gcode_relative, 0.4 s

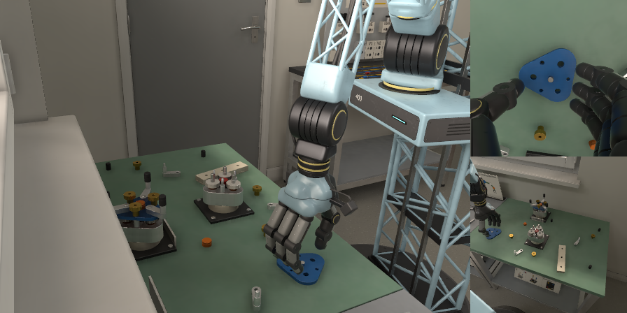R 482 348 48, 0 0 -100, 92 40 0, 70, tips 0 -48 176, 30 46 178, 0 46 178, -30 46 178. Base. Camera 792 1020 562, -21 -89 -40, -98 22 2

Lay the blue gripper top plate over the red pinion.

G91 G1 X-0.1 Y0.6 Z-1.3 A-0.2 B0.1 C-0.6 S75.9
